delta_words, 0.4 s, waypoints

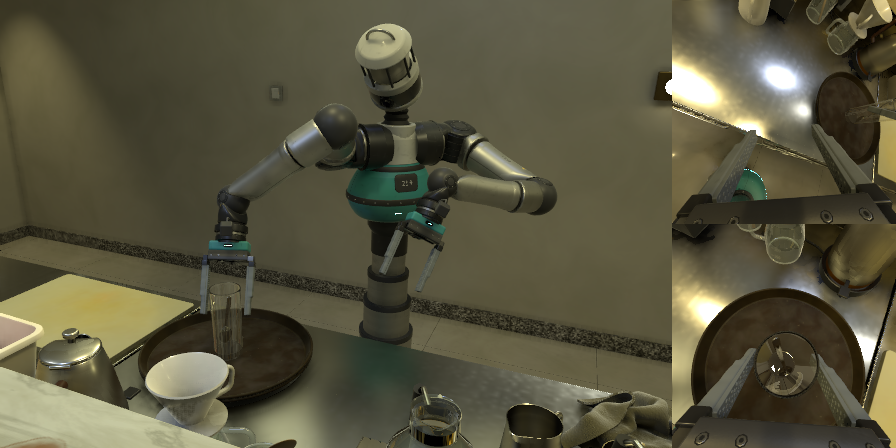R -220 511 1006, -2 87 -49, -100 -1 3, 77. L 145 466 1069, -41 80 -44, -88 -47 -4, 77. Camera 629, 0 31 95, 100 -1 0

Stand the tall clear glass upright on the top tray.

R up 4 away 3 open 3 L right 0
